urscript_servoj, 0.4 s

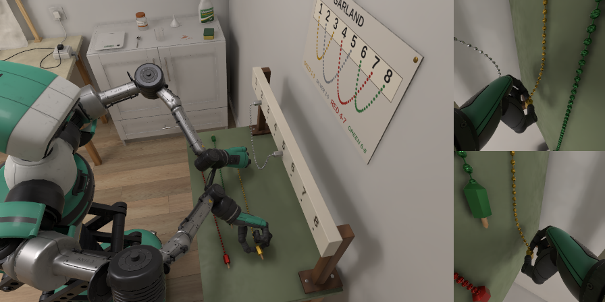R joints 115 31 -122 98 43 -82 46, 612 -220 36, 10 -79 -61, 97 22 -13, 4, tips 18 33 106, 18 59 107, 6 44 64, -10 41 57, -22 41 52. L joints 113 21 -119 93 44 -84 46, 620 159 35, 14 78 -61, -96 27 12, 4, tips 18 -32 107, 18 -59 108, 6 -44 64, -9 -40 57, -21 -40 52. Torso joints 172. Base. Camera 473 -562 869, 10 67 -73, 99 -17 -2
servoj([2.0077, 0.5328, -2.1307, 1.7137, 0.7439, -1.4390, 0.8042]) # right
rq_move(245) # right
set_thumb([0.018, 0.033, 0.106]) # right
set_index([0.018, 0.059, 0.107]) # right
set_middle([0.006, 0.044, 0.064]) # right
set_ring([-0.010, 0.041, 0.057]) # right
set_little([-0.022, 0.041, 0.052]) # right
servoj([1.9666, 0.3748, -2.0851, 1.6166, 0.7676, -1.4657, 0.8055]) # left
rq_move(245) # left
set_thumb([0.018, -0.032, 0.107]) # left
set_index([0.018, -0.059, 0.108]) # left
set_middle([0.006, -0.044, 0.064]) # left
set_ring([-0.009, -0.040, 0.057]) # left
set_little([-0.021, -0.040, 0.052]) # left
set_torso([0.172])
set_base([0.000, 0.000, 0.0000])

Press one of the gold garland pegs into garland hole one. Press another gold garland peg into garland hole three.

servoj([2.0212, 0.5510, -2.1268, 1.7364, 0.7400, -1.4288, 0.7952]) # right
rq_move(255) # right
set_thumb([0.018, 0.039, 0.102]) # right
set_index([0.019, 0.053, 0.104]) # right
set_middle([0.006, 0.045, 0.062]) # right
set_ring([-0.011, 0.044, 0.055]) # right
set_little([-0.021, 0.041, 0.051]) # right
servoj([1.9778, 0.3834, -2.0793, 1.6321, 0.7706, -1.4678, 0.7960]) # left
rq_move(255) # left
set_thumb([0.018, -0.041, 0.102]) # left
set_index([0.020, -0.050, 0.103]) # left
set_middle([0.006, -0.045, 0.063]) # left
set_ring([-0.010, -0.041, 0.057]) # left
set_little([-0.021, -0.041, 0.051]) # left
set_base([0.000, 0.000, -0.0001])
